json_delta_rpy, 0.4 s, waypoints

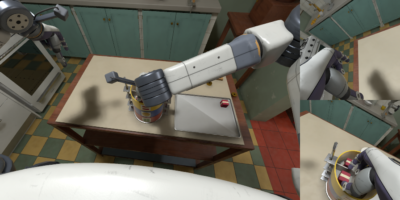R 422 86 191, 4 24 -97, 100 -1 4, 19, tips 16 23 125, 16 71 126, 7 43 73, -10 41 62, -22 39 56. L 500 388 286, 0 0 -100, -92 -40 0, 59, tips 15 4 124, 15 -97 126, 6 -44 74, -10 -40 66, -22 -39 60. Base. Head 7 56. Camera 121 9 603, 56 7 -83, 13 -99 0

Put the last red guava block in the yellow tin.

{"right": {"position": {"x": -1.7, "y": -2.2, "z": 10.0}, "thumb": {"thumb_x": -1.0, "thumb_y": 0.0, "thumb_z": 0.0}, "index": {"index_x": 0.4, "index_y": 0.4, "index_z": 0.4}, "middle": {"middle_x": 0.0, "middle_y": 0.9, "middle_z": 1.6}, "ring": {"ring_x": 0.0, "ring_y": 0.2, "ring_z": 3.5}, "little": {"little_x": 0.7, "little_y": -0.7, "little_z": 2.4}}, "left": {"position": {"x": 0.2, "y": -0.4, "z": -0.1}, "thumb": {"thumb_x": 0.1, "thumb_y": 0.0, "thumb_z": 0.0}, "middle": {"middle_x": 0.0, "middle_y": 0.0, "middle_z": 0.1}, "ring": {"ring_x": -0.1, "ring_y": 0.1, "ring_z": -0.1}, "little": {"little_x": 0.7, "little_y": -0.2, "little_z": -0.5}}, "base": {"forward": 0.0, "left": -0.8, "turn_left": 0.0}, "head": {"pan": 1.1, "tilt": -0.4}}
